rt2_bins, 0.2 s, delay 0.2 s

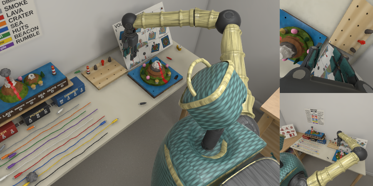R 822 -170 156, 2 -5 -100, 91 41 -1, 36. Base. Camera -184 469 1204, 52 -39 -76, -53 -85 6

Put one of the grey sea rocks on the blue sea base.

0 161 146 126 126 127 114 172 128 128 128
